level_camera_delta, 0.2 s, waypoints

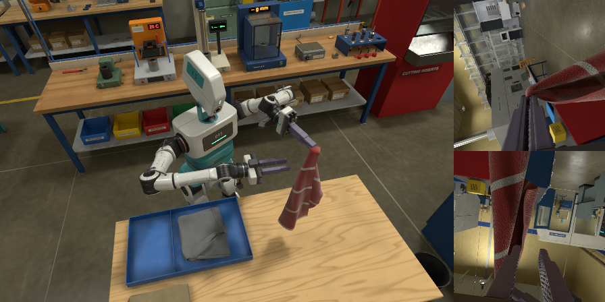R 206 865 779, 98 4 17, -17 0 99, 30. L 290 743 765, 58 18 -79, -4 98 19, 4. Base. Camera 1386, -3 70 71, 100 4 0

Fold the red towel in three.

R514504503 L500500500500500500501
